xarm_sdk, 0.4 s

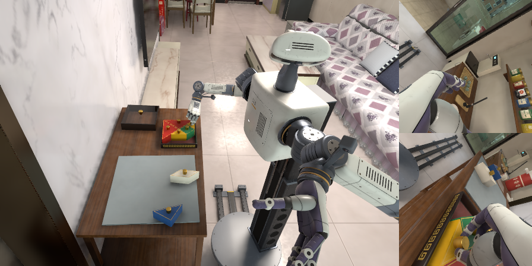R 239 -537 76, 32 -3 -95, 21 98 4, 7, tips 15 30 124, 16 60 125, 7 44 70, -10 38 59, -21 40 56. L 400 528 636, 99 11 -7, 13 -92 36, 96, tips 15 12 123, 21 -106 124, 4 -106 125, -13 -107 122, -28 -104 102. Base. Camera 611 708 1048, -25 -73 -63, -96 29 5
right.set_servo_cartesian([238.9, -536.7, 76.1, 177.8, 18.6, 167.0])
right.set_gripper_position(64)
right.move_thumb(15.1, 29.7, 123.9)
right.move_index(16.4, 59.8, 124.9)
right.move_middle(6.8, 44.1, 69.5)
right.move_ring(-9.8, 38.0, 59.3)
right.move_little(-21.0, 39.9, 55.8)
left.set_servo_cartesian([400.0, 527.9, 635.6, 101.6, -68.6, 85.6])
left.set_gripper_position(850)
left.move_thumb(15.0, 12.0, 123.1)
left.move_index(21.1, -105.6, 124.2)
left.move_middle(3.9, -106.2, 125.3)
left.move_ring(-12.6, -106.9, 121.5)
left.move_little(-28.2, -104.4, 102.2)
base.move(0.0, 0.0, 0.0)

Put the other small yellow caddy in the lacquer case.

right.set_gripper_position(130)
right.move_thumb(15.0, 23.5, 124.1)
right.move_index(15.0, 65.9, 125.1)
right.move_middle(6.7, 44.1, 69.3)
right.move_ring(-10.4, 37.4, 59.0)
right.move_little(-20.4, 39.3, 56.3)
